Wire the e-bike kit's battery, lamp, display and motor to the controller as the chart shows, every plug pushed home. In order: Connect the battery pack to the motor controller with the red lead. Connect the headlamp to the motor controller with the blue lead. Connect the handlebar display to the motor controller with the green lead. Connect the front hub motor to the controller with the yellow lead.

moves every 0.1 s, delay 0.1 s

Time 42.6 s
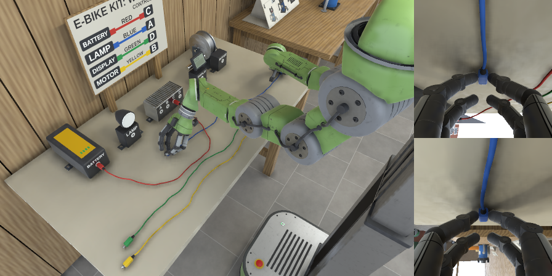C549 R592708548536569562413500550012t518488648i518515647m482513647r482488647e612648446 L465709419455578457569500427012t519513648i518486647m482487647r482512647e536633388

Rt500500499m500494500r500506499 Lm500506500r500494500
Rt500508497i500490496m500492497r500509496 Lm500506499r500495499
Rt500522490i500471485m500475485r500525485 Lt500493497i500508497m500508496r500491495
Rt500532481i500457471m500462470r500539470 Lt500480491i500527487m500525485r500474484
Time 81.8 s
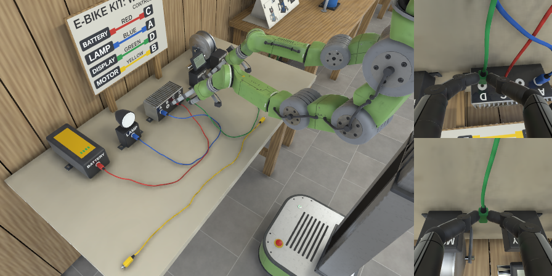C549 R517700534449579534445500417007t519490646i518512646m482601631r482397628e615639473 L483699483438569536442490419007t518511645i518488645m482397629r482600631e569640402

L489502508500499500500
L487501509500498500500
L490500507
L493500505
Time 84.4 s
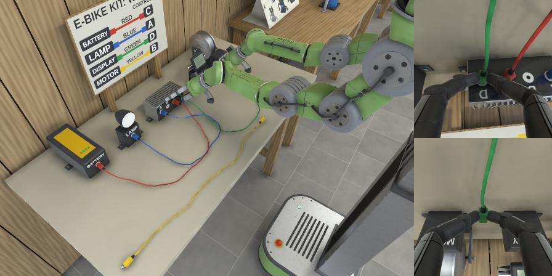C549 R517700534449579534445500417007t519490646i518512646m482601630r482397628e615639473 L475699489437569535443490418007t518511646i518488645m482397629r482604628e562635409

hold
Lt500505499i500505495
Lt500513499i500492498
Lt500516499
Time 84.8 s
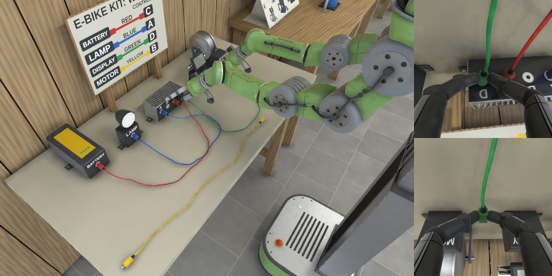C549 R517700534449579534445500417007t519490646i518512646m482601630r482397628e615639473 L475699489437569535443490418010t518514645i518488644m482397629r482604628e562635409

Lt500510500i500490499
Lt500498501i500493502
Lt500486501i500498503
Lt500485500i500501503
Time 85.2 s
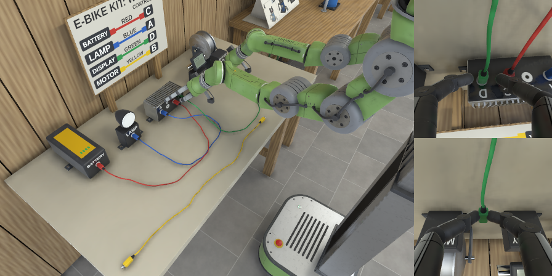C549 R518700533449579534445500417007t519490646i518512646m482602630r482397628e615639473 L475699488437569535443490418029t518523646i518478644m482397629r482604628e563635409

Li500503502
hold
hold
hold
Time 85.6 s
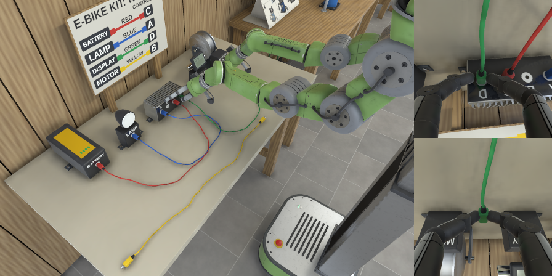C549 R517700533449579534445500417007t519490646i518512646m482602630r482397628e615639473 L475699488437569535443490418015t518511646i518480646m482397629r482604628e562635409

hold
hold
L501501501
hold
hold
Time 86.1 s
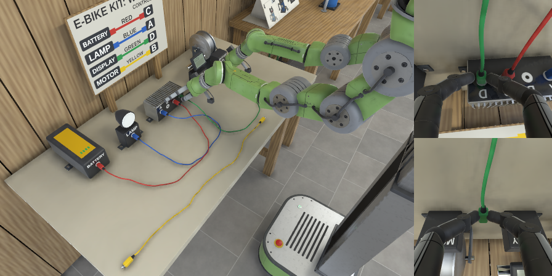C549 R517700534449579534445500417007t519490646i518512646m482602630r482397628e615639473 L475699488437569535443490418015t518511646i518480646m482397629r482604628e562635409

hold
R498500496m500503497 L507493496t500499501i500504500m500535518r500464519
R494500491 L513486490m500540518r500459519
R489500483r500499500 L516480478m500534512r500465513
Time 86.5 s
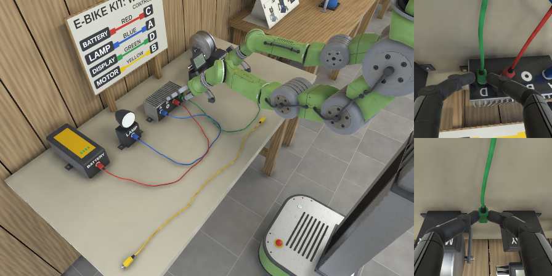C549 R517700533449579534445500417007t519490646i518512646m482602630r482397628e615639473 L477697488437569535443490418013t518511646i518482646m482414641r482586640e563636409

R485500476 L513478465m500517502r500482502
R483500473 L504483455m500513500r500487500
R482500474 L495491452m500513500r500488500
R484500478 L490497457m500513500r500487500
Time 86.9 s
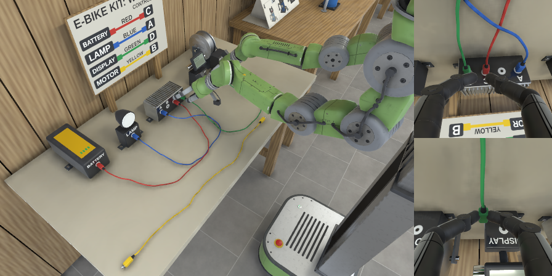C549 R510700523449579534445500417007t519490646i518512646m482602630r482396628e612638470 L481689473437569535443490418010t518510647i518484646m482443646r482557646e572640396

R488500483 L491499467m500513500r500487500
R493501489 L494500479m500513500r500487500
R497501494 L497500488m500513500r500487500
L499500494m500512500r500488500
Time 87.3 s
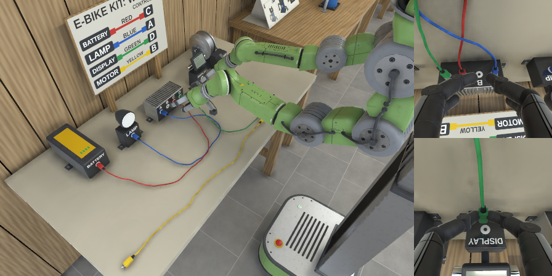C549 R505700517449579534445500417007t519490646i518512646m482602630r482396628e608637467 L477689461437569535443490418010t518510647i518484646m482459646r482541646e575641388

Lm500512500r500488500
Lm500512500r500488500
Lm500512500r500488500
R500500500 Lm500511500r500488500
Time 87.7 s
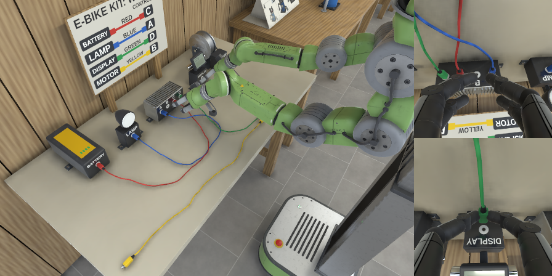C549 R505700516449579534445500417007t519490646i518512646m482602630r482396628e608637467 L477689460437569535443490418010t518510647i518484646m482473646r482526646e575641387

R494499504500501500500 Lt500506500m500509500r500491500
R487497508
R487498508499501499500
R490500507
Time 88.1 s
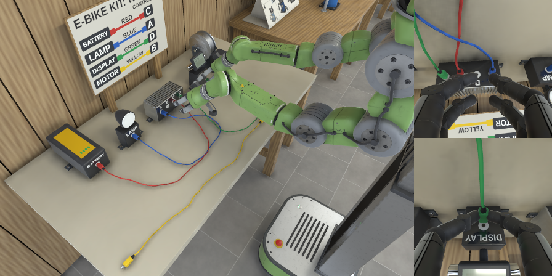C549 R501699519449579534444500417007t519490646i518512646m482602629r482396628e604635469 L477689460437569535443490418015t518515647i518484646m482483646r482516646e575641387

R493500505
R495499504
R495500504
R494500505
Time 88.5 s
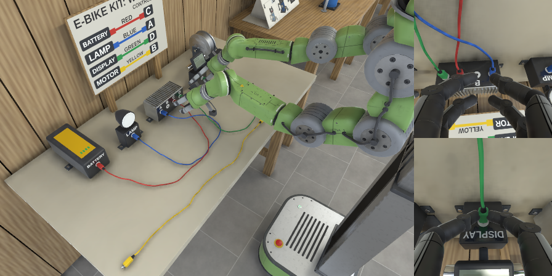C549 R498699521450580534444500417007t519490646i518512646m482602629r482396628e599631471 L477689460437569535443490418016t518516647i518484646m482484646r482516646e575641387

R493500506
R492499506
R493499506
R496500503
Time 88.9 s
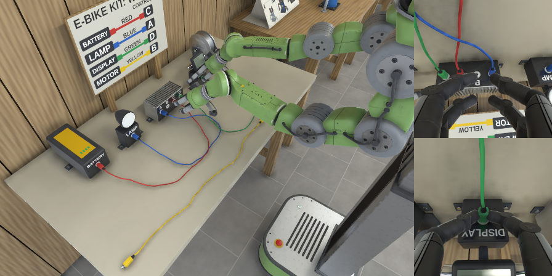C549 R497699522451580534444500417007t520490646i518512646m482603629r482396628e596628473 L477689460437569535443490418016t518516647i518484646m482484646r482516646e575641387

R499498501
R502499499
R503499499
R503499498
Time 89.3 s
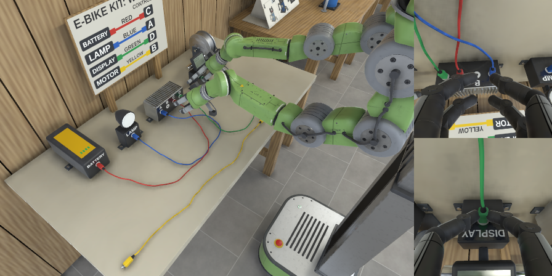C549 R497699522450580534444500417007t519489646i518512646m482603629r482396628e597629473 L477689460437569535443490418016t518516647i518484646m482484646r482516646e575641387

R503499498
hold
hold
Rt500497498i500491495
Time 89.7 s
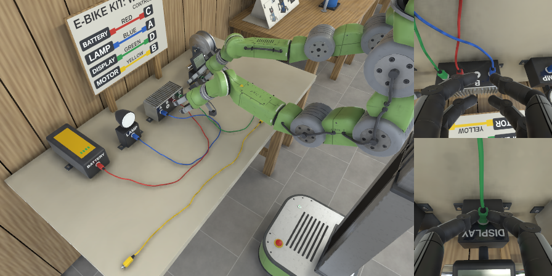C549 R497699522450579534444500417007t519489646i518512646m482603629r482396628e598630472 L477689460437569535443490418016t518516647i518484646m482484646r482516646e575641387

Rt500484498i500509499
Rt500486497i500508498
Rt500485499i500509499
Rt500500501i500506501
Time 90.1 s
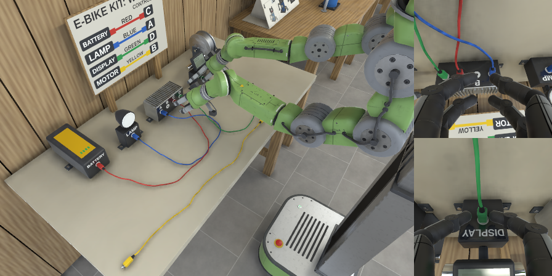C549 R497699522450579534444500417027t519475644i518518644m482603629r482396628e598630472 L477689460437569535443490418016t518516647i518484646m482484646r482516646e575641387

Rt500506502i500501502
Rt499508502
Rt499505501i500498501
Rt500503500
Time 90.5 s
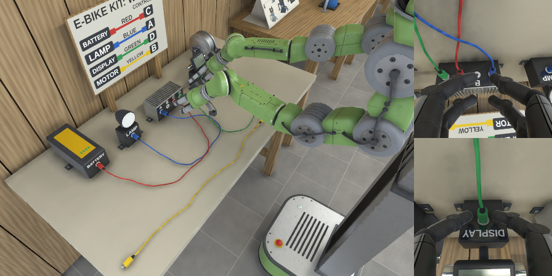C549 R497699522450580534444500417026t519479646i518521646m482603629r482396628e598630472 L477689460437569535443490418016t518516647i518484646m482484646r482516646e575641387

Rt500502499
Rt500502499
hold
R502500499t500500501i500499500m500472516r500530517 L500501498t500502500i500497500m500498500r500503500
R505495496m500463517r500538518 L498502487500496500500
R510490492500501500500m500464513r500536513 L496502474501491500500r500502500
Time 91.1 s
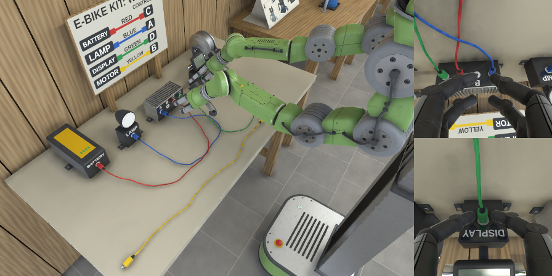C549 R497699521450580534444500417022t518482646i518519646m482598633r482402633e598630472 L477689460437569535443490418017t518517647i518484646m482484646r482516646e575641387

R516486485500505500500m500480504r500520504 L493503461501487500500
R522484479500510500500m500486501r500515501 L490503452501484500500
R523487478501514500500m500487500r500513500 L489504447501483500500
R521491479501517500500m500488500r500512500 L489505447501483500500
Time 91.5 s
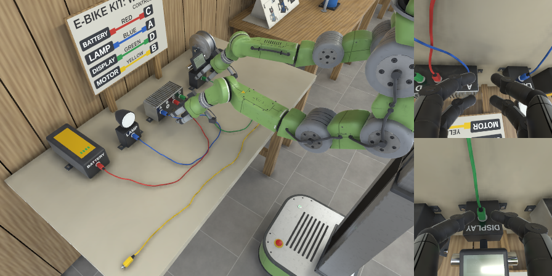C549 R502694517451580536440499420021t518482647i518519646m482562646r482438646e606634467 L474690447433569526455491411021t518518647i518482646m482482646r482518646e578643383

R519495479500518500500m500488500r500512500 L488506447501482500500
R519496479500519500500m500487500r500513500 L488505448501482500500
R519497479500519500500m500488500r500512500 L489505448501482500500
R520498479500518500500m500488500r500512500 L489504448501482500500
